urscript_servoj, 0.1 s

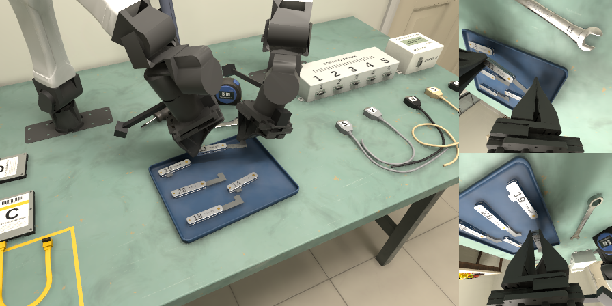R joints 39 7 114 41 74 -40, 312 -71 897, 6 40 -91, -99 14 0, 14. L joints 35 13 112 39 75 44, 304 42 888, 7 -36 -93, -11 92 -37, 0. Camera 774 -198 1363, -64 30 -71, 41 91 1
servoj([0.6807, 0.1300, 1.9851, 0.7085, 1.2913, -0.7019]) # right
rq_move(207) # right
servoj([0.6052, 0.2337, 1.9532, 0.6804, 1.3121, 0.7645]) # left
rq_move(255) # left

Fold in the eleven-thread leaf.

rq_move(241) # right
servoj([0.5567, 0.2658, 1.9257, 0.6572, 1.2454, 0.7252]) # left
